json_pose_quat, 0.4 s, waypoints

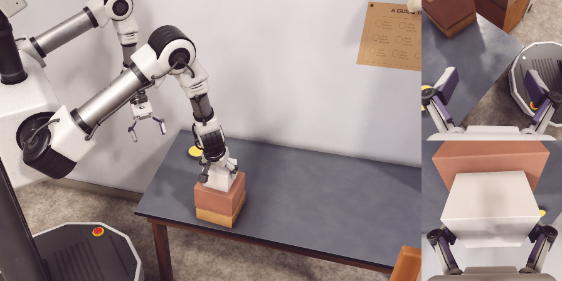R 555 -211 174, 26 21 -94, -63 78 0, 87. L 429 82 168, -8 -80 -60, -99 11 0, 96. Camera 30 -1159 1170, 36 69 -62, 88 -48 -2
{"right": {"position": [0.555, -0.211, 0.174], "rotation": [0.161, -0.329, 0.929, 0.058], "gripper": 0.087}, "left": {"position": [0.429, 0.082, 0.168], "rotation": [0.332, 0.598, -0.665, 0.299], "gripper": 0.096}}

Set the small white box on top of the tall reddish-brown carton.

{"right": {"position": [0.555, -0.210, 0.174], "rotation": [0.162, -0.329, 0.928, 0.058], "gripper": 0.096}, "left": {"position": [0.429, 0.081, 0.168], "rotation": [0.332, 0.598, -0.665, 0.300]}}
